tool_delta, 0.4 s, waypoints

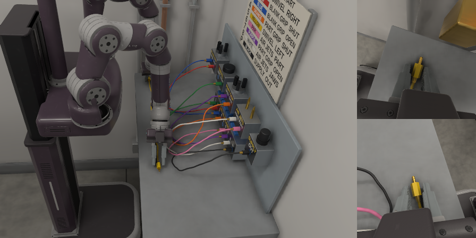R 7 870 755, 4 78 -63, -100 -1 -7, 24. L -69 871 1307, -11 89 44, 96 -1 27, 23. Base. Camera 888, 6 65 76, 100 -9 0

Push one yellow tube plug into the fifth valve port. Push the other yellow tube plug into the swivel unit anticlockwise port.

R500500500500500500476 L500500500501499499477 B500500500
